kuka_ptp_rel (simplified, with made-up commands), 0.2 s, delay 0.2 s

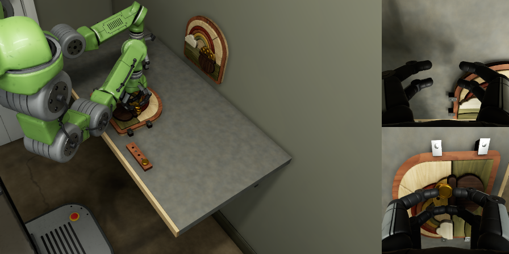R joints -35 4 50 51 129 136 -16, 468 75 51, -1 -1 -100, -100 -1 1, 20, tips 18 -17 130, 18 19 130, -18 6 130, -18 -6 130. L joints 10 18 50 31 138 121 -143, 603 292 54, 0 0 -100, -2 -100 0, 45, tips 18 30 131, 18 -30 130, -18 -31 130, -18 31 130. Torso joints 764. Base. Camera -15 -805 984, 47 51 -72, 80 -58 10

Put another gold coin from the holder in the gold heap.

R: PTP_REL {A1 -0.23, A2 1.96, A3 -1.53, A4 -1.07, A5 0.74, A6 -1.11, A7 0.97}
R: GRIP(5.2)
